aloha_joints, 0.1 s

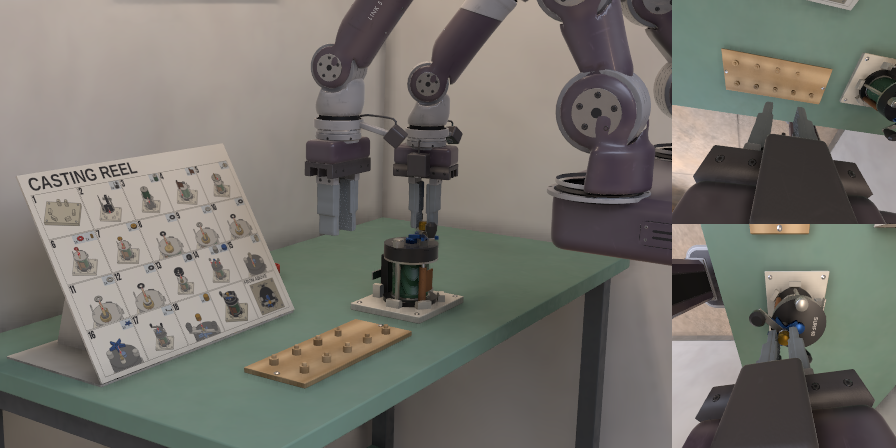R joints -30 26 30 87 0 37 -71, 417 18 1001, 0 0 -100, 98 19 0, 16. L joints 12 15 30 100 -1 35 -12, 416 266 1037, -1 1 -100, -1 -100 -1, 32. Torso joints 797. Base. Camera -415 1456 1348, 56 -80 -21, -82 -58 1
[0.208, 0.265, 0.516, 1.744, -0.011, 0.619, -0.205, 0.34, -0.523, 0.462, 0.520, 1.523, 0.006, 0.638, -1.247, 0.17, 0.797, 0.000, 0.000, 0.000]

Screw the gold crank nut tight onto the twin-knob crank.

[0.208, 0.265, 0.516, 1.744, -0.011, 0.619, -0.206, 0.34, -0.523, 0.462, 0.519, 1.524, 0.008, 0.637, -0.745, 0.11, 0.797, 0.000, 0.000, 0.000]
